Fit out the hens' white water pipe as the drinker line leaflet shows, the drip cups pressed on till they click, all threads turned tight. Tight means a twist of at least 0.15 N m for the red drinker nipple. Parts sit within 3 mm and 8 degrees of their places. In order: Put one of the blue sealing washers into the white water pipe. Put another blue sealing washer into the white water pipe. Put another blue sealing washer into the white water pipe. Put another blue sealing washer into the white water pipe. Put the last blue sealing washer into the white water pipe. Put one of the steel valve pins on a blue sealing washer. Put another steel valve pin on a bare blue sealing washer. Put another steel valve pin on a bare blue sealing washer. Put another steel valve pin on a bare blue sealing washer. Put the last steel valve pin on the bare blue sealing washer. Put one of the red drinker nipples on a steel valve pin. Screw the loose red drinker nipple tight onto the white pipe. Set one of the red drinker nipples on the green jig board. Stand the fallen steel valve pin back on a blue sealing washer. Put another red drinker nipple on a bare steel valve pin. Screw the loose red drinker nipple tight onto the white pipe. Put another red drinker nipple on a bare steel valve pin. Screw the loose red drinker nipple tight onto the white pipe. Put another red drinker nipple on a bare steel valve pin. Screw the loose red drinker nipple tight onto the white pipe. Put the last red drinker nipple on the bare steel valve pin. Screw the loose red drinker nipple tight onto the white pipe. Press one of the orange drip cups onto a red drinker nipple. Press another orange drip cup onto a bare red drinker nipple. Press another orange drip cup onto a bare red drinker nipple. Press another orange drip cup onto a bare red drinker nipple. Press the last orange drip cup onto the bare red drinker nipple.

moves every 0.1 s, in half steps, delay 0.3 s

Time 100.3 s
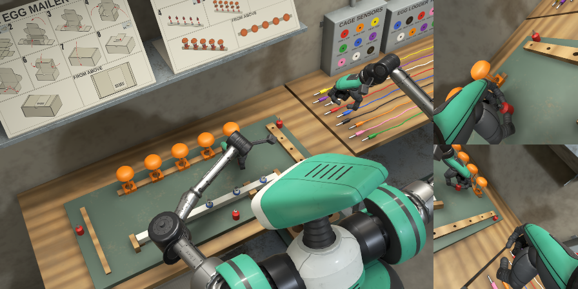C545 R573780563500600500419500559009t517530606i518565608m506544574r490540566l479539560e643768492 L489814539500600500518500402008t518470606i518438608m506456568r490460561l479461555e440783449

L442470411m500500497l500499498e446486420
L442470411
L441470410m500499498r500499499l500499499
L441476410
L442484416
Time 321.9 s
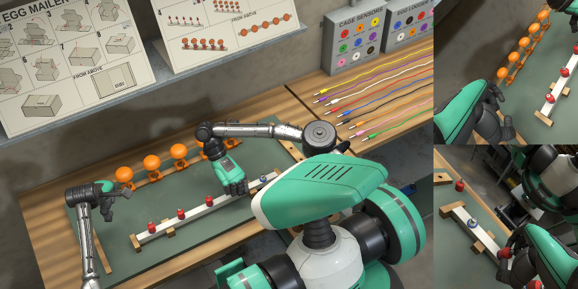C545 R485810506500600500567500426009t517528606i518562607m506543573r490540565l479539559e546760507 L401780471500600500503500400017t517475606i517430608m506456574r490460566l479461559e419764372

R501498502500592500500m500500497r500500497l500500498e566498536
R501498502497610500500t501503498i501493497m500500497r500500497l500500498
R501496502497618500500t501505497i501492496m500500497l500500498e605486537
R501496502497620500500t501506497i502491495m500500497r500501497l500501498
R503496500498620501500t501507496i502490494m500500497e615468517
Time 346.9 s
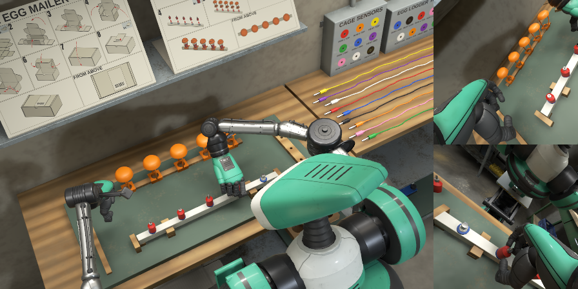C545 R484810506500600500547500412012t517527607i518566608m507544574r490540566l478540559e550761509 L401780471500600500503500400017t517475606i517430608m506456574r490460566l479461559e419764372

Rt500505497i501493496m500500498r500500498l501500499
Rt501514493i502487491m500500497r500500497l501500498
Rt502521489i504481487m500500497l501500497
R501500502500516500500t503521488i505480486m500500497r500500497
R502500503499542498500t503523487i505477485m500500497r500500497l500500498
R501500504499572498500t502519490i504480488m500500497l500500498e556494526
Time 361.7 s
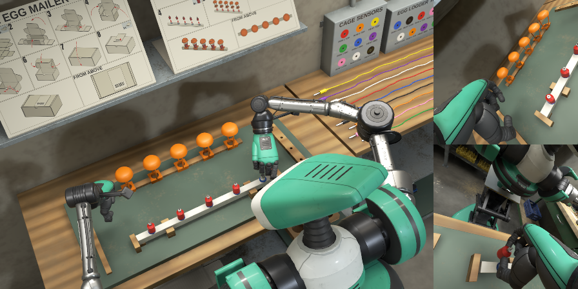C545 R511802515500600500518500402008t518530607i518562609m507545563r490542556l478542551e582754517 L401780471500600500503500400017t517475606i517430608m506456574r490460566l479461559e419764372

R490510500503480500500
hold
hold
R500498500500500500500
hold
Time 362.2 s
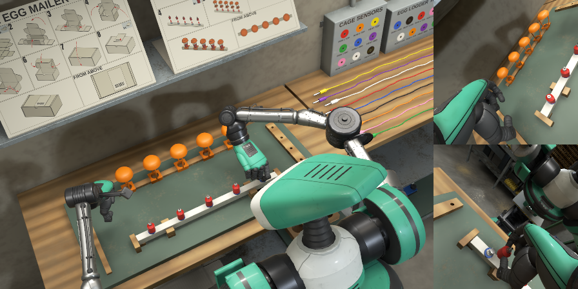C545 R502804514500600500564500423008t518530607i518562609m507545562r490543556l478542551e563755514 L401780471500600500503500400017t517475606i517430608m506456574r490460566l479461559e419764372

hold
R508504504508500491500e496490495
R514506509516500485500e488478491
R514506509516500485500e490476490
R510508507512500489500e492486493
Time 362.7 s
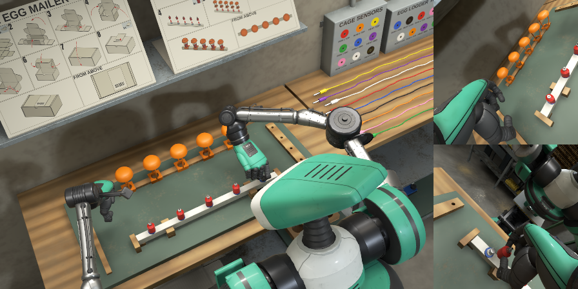C545 R502804514500600500564500423008t518530607i518562609m507545562r490543556l478542551e563755514 L401780471500600500503500400017t517475606i517430608m506456574r490460566l479461559e419764372

R505512504509500488500e490494493
R500516500507500490500
R499510498505500494500
hold
hold
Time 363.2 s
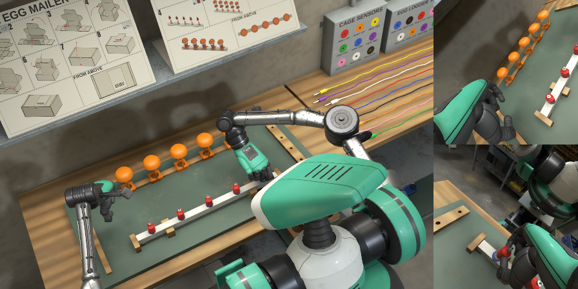C545 R505806517511599511564502423008t518530607i518562609m507545562r490543556l478542551e561751512 L401780471500600500503500400017t517475606i517430608m506456574r490460566l479461559e419764372

R501504502
R502506503498500504500
R504506502491500512500
R504502502484500519500
R504502502486500518500
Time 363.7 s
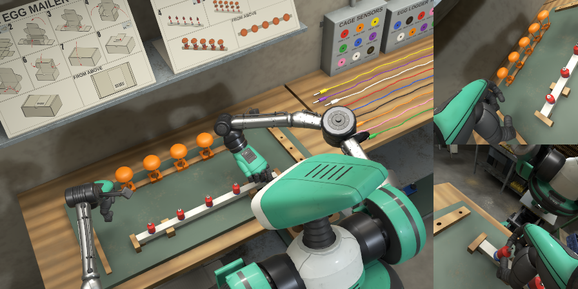C545 R505807517514598514564502423008t518530607i518562609m507545562r490543556l478542551e560752512 L401780471500600500503500400017t517475606i517430608m506456574r490460566l479461559e419764372

R503502500492500509500
R500504500497500502500
hold
R500504500
hold
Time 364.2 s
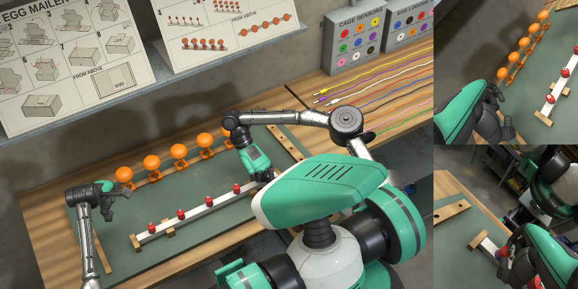C545 R506809517503600505564502423008t518530607i518562608m507545562r490543556l478542551e565754514 L401780471500600500503500400017t517475606i517430608m506456574r490460566l479461559e419764372

hold
R501502502495528504500t501511494i503487493e519502506
R500500503493560508500
R501500504495592506500i503486493e566504516
R501500504497610502500
R502500506497618500500e598492507
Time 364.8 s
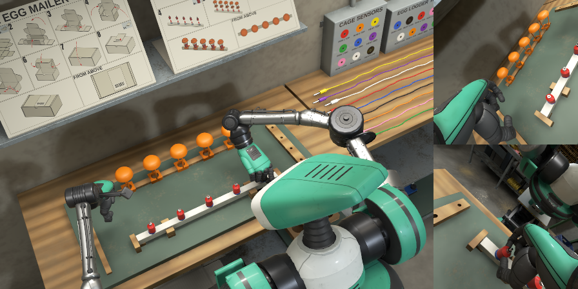C545 R505809517502600503559501419008t517530607i518562608m507545562r490543556l478542551e566754515 L401780471500600500503500400017t517475606i517430608m506456574r490460566l479461559e419764372

R502500506497620500500
R502498503498622501500e614482490
R504498502498622501500
R504498499498622501500e601464468
R504500499498620501500
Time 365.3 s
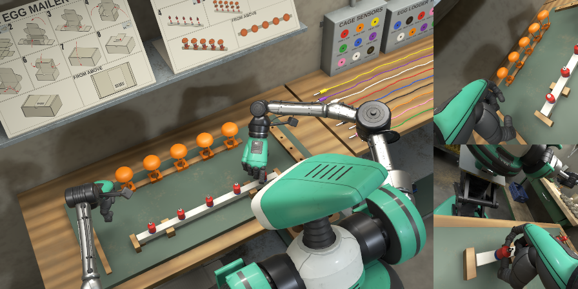C545 R505809518501600501471501404008t516531607i521562609m507545562r490543556l478542551e587754517 L401780471500600500503500400017t517475606i517430608m506456574r490460566l479461559e419764372

R502498496498608501500t504511494e555440457
R501500494498596501500
R501500494497588500500e496406448
R500500493497580500500
R500500493500574500500e455400439
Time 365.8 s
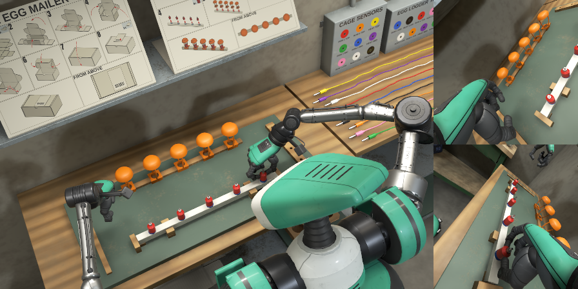C545 R506809519501600500403501477008t516531607i521562609m507545562r490543556l478542551e609744510 L401780471500600500503500400017t517475606i517430608m506456574r490460566l479461559e419764372

R498502491499572498500e454428452
R498502491499576498500t506512494e461462474
R497502492499580498500e467492502
R497502492500586497500e463514525
R497502492500598497500e448532544
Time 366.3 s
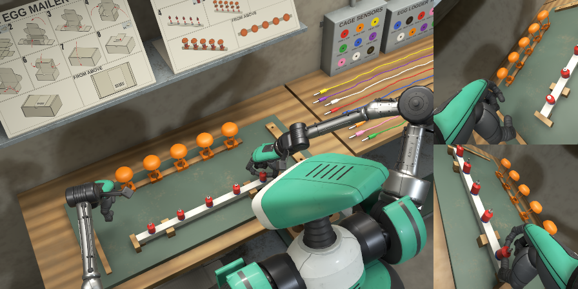C545 R507809519500600499411500545008t515531607i521561609m507545562r490543556l478542551e604723497 L401780471500600500503500400017t517475606i517430608m506456574r490460566l479461559e419764372

R497502492500612497500e426548555
R495502494499620498500e408554553
R494502492499622498500e393534530
R494502492499620498500e389514505
R494502492498620497500e393500487
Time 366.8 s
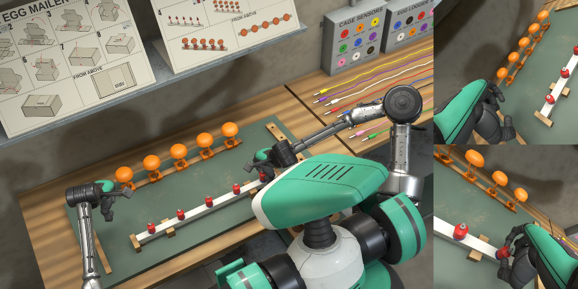C545 R508809519500600500472500596008t516530607i521562609m507545562r490543556l478542551e594727503 L401780471500600500503500400017t517475606i517430608m506456574r490460566l479461559e419764372

R492502493498622497500e405508486
R492502496499618498500e420518490
R492502496499602498500t506512494i500486492e442524496
R493502498499580498500
R496502501499546498500
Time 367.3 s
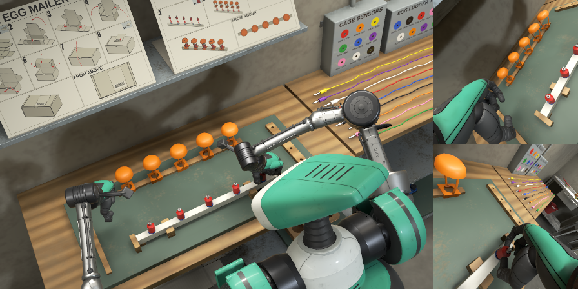C545 R507809517499600500571501571008t517531607i521562609m507545562r490543556l478542551e569732505 L401780471500600500503500400017t517475606i517430608m506456574r490460566l479461559e419764372

R497502502500518500500
hold
hold
R497502502498500501500t502509496i499488494
Rt501503498i500496498
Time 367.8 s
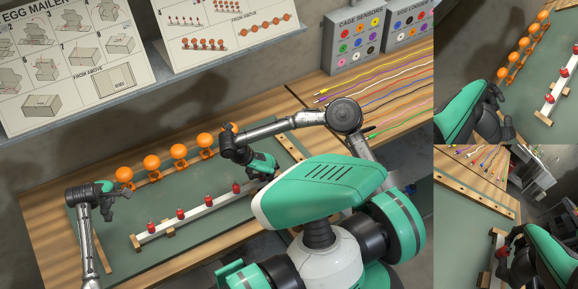C545 R507809517500600500598499520008t520530607i521562609m507545562r490543556l478542551e561736505 L401780471500600500503500400017t517475606i517430608m506456574r490460566l479461559e419764372

Rt500499500i501500500
Rt500498500i502501500
Rt500497500i501502500
Rt500497500i500502500
Rt499495500i499506500m500499502r500499501l500499501
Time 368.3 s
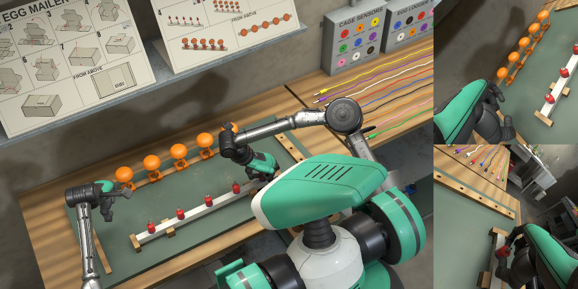C545 R507809517500600500598500520009t520530607i521563609m507545562r490543556l478542551e561736505 L401780471500600500503500400017t517475606i517430608m506456574r490460566l479461559e419764372

Rt498498500i498506500m500499506r500497503l500499504
Ri497504499r500498506l500499503
R502500499t498501499i497500499m500500506l501499506
R502500499500496500500m500500506r500500503
R503494500500472500500r500500502
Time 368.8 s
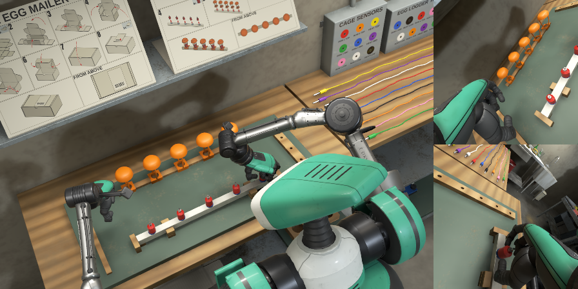C545 R506809517500600500598500520017t519525607i520569609m507544565r490541557l478541552e561736505 L401780471500600500503500400017t517475606i517430608m506456574r490460566l479461559e419764372

R504490499501442502500m500500503r500500502l500500502
R504492499501412502500r500500502e543472498
R504498502501392502500r500500502e556472498
R502498503503382500500r500500502l500499501
R502502503503382500500m500500501
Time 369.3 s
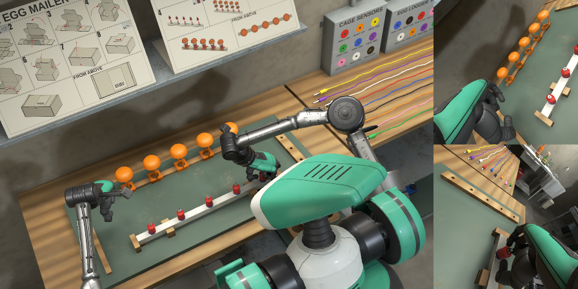C545 R507808517500600500592500539016t517525606i517569608m507544573r490540563l479540558e564735505 L401780471500600500503500400017t517475606i517430608m506456574r490460566l479461559e419764372

R500498503501382502500e601502512
R500500503501380502500
R500498503501380502500e620550521
R501502502501382502500
R500500503501388502500
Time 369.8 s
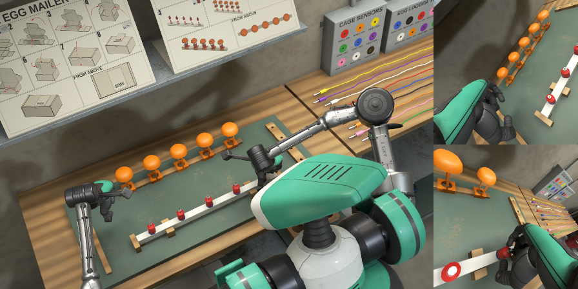C545 R507808518500600499516501599016t517526606i517569608m507544574r490540566l478539560e583731507 L401780471500600500503500400017t517475606i517430608m506456574r490460566l479461559e419764372

R500498503501392502500e582550496
R498498504501400502500m499500500
R498498504500406503500
R497500502501410502500
R498500501501410502500e503560520
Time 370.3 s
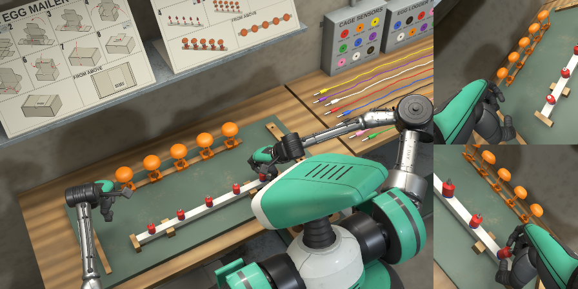C545 R507808518501600500424501564016t517526606i517569608m507544574r490540566l478539560e610744510 L401780471500600500503500400017t517475606i517430608m506456574r490460566l479461559e419764372

R500500503501406502500
R500500503500398500500
R498500501501388502500
R498500497501382502500e419522528
R498500497501380502500
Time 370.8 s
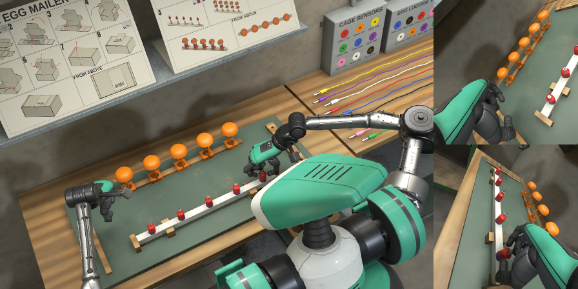C545 R506808518501600500401501488016t517526606i517569608m506544574r490540566l478539560e613757513 L401780471500600500503500400017t517475606i517430608m506456574r490460566l479461559e419764372

R496500495501380502500
R498502497502380499500e387506509
R499502496503378500500
R500500497504378499500e394492491
R500504497503390498500e412482485
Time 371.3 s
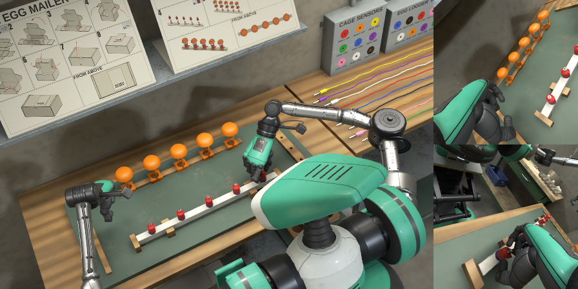C545 R506808518499600500459500409016t517526606i517569608m506544574r490540566l478539560e592764519 L401780471500600500503500400017t517475606i517430608m506456574r490460566l479461559e419764372

R500506497503408498500e431460481
R502508499503436498500e458462484
hold
R503502500502492499500
R501500502m501500500
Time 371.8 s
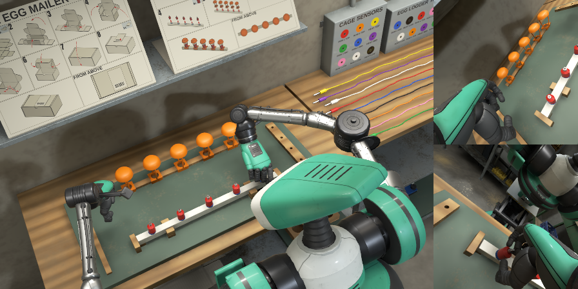C545 R505809517499600499553499415016t517526606i517569608m506544574r490540566l478539560e569761517 L401780471500600500503500400017t517475606i517430608m506456574r490460566l479461559e419764372

hold
Rt500504501i500495500
hold
Rt500504500i500495500
Ri500495500
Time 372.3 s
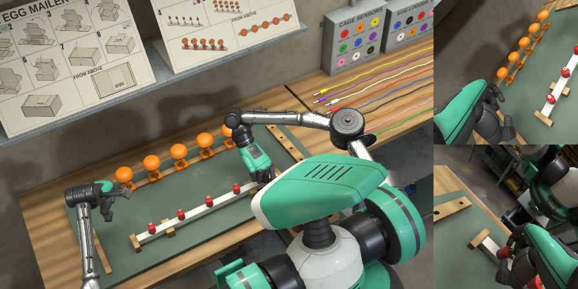C545 R506810517500600500564500423016t517526606i517569608m506544574r490540566l478539560e566758516 L401780471500600500503500400017t517475606i517430608m506456574r490460566l479461559e419764372

Rt500497500i501495500
Rt500501499i500497498m500500499l501500499
Rt501506497i502493496m500500497r500500497l501500497
Rt501512495i502489493
R500500500500510500500t501507497i502492496m500500497r500500497l501500497
R500500500501536502500m500500497r500500497l501501497
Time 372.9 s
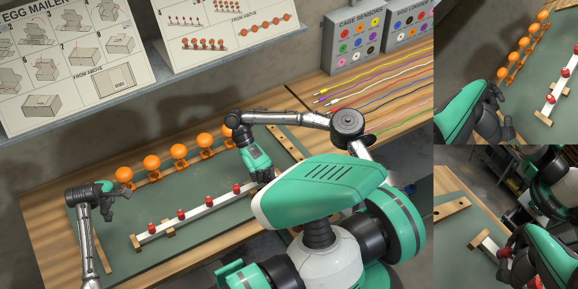C545 R506810517500600500564500423010t517528607i518563608m507544574r490540566l478539560e567758516 L401780471500600500503500400017t517475606i517430608m506456574r490460566l479461559e419764372

R500500503501566502500m500500497e540502510
R500500503498594501500t501503498i501494497m500500497r500500497l500500498
R500498503497612500500t501505497i501492496m500500497r500500497l500500498e587498510
R501498504497620500500t501506497i501491496m500500497l500500498
R502498503498620501500t501507496i501490495m500500497r500501498l500501498e612488497
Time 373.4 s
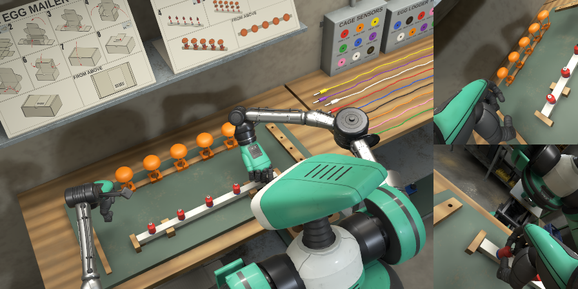C545 R505810517500600501544501410008t517530606i519563608m507544569r490540561l479540555e571759517 L401780471500600500503500400017t517475606i517430608m506456574r490460566l479461559e419764372

R503498500498620501500t501508496i501489494m500500497r500501498
R503498500498620501500m500501498l500501499e606478479
R503498500498620501500m500501498r499501499l500501499
R503496500498616501500e575464467
R502496499498604501500
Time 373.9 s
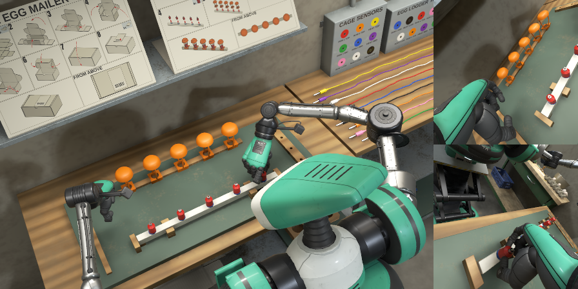C545 R506810518501600501446501416008t518531606i518563607m507544564r490541558l479540552e595757518 L401780471500600500503500400017t517475606i517430608m506456574r490460566l479461559e419764372

R500498497498594501500r500502499l500501499e531444467
R500498497500586500500
R502498496500582500500e501460482
R500498497500580500500e497496500
R500500497500586500500e482520516
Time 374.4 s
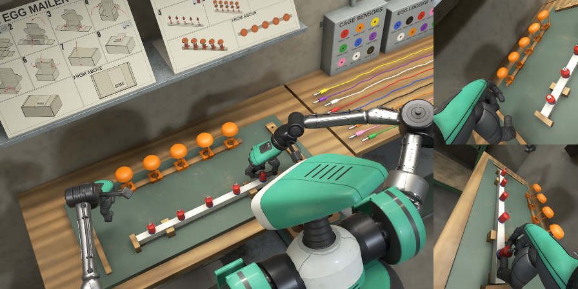C545 R506810519501600499400501497008t518531606i518563607m507545562r490542557l478541551e612748510 L401780471500600500503500400017t517475606i517430608m506456574r490460566l479461559e419764372

R500500497500598497500e459520525
R500500497500608497500
R499500498500616497500
R498500497500618497500e384458504
R498500497500620497500
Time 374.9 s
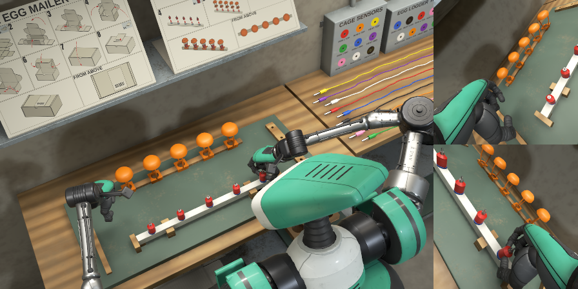C545 R507810518500600499426501567008t517531606i518563607m507545562r490543556l478542551e610745510 L401780471500600500503500400017t517475606i517430608m506456574r490460566l479461559e419764372

R499500496500620497500e379470488
R498500497500620497500
R498500497498620497500e399490481
R498502497498620497500e407482469
R498500497498612497500e423480467
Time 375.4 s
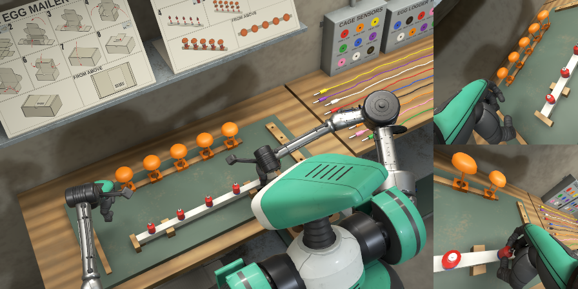C545 R507810518499600499520501598008t517531606i518563607m507545562r490543556l478542551e583738511 L401780471500600500503500400017t517475606i517430608m506456574r490460566l479461559e419764372

R496500498499594498500
R497500500497566500500
R499500498497532500500
R499500498499510498500
hold
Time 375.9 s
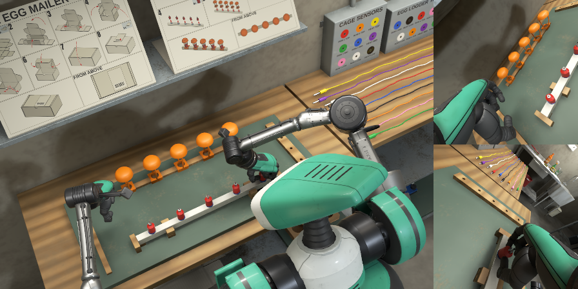C545 R506810518499600501593500537008t517531606i518563607m507545562r490543556l478542551e563735505 L401780471500600500503500400017t517475606i517430608m506456574r490460566l479461559e419764372

R500500500t500505497i501492497
Rt500503498i501496498
Rt500501500i500499500
Rt500499500i500501500
Rt500498500i500501500
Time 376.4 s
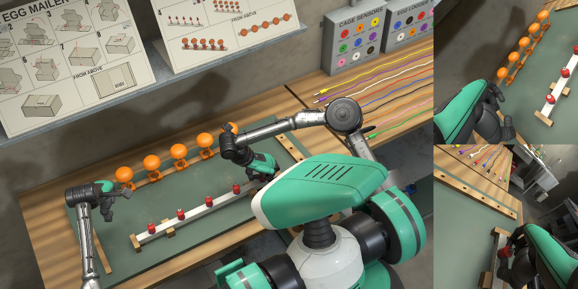C545 R506810517500600500597500523008t517531606i518563607m507545562r490543556l478542551e561737506 L401780471500600500503500400017t517475606i517430608m506456574r490460566l479461559e419764372

Rt500497500i500502499
Rt500497500i500502499
Rt500496500i500503500
Rt500498500m500499503r500499502l500499502
R500496500500488500500m500498507r500499504l500499503
R502492499500460500500m500498508r500497505l501498506e515482494
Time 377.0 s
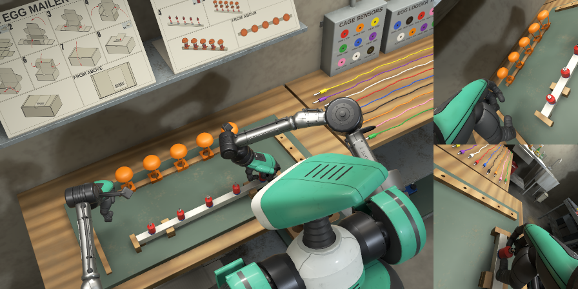C545 R506810517500600500597500523013t517527606i518566607m507545562r490543556l478542551e561737506 L401780471500600500503500400017t517475606i517430608m506456574r490460566l479461559e419764372

R503490500501430502500m500499507r500499506l501499503e531474495
R503494500501404502500m499501505e548472497
R503496500501388502500r500500504l500500502
R503500500501382502500r500500502
R501498502501382502500m500500501r500500502e594494510
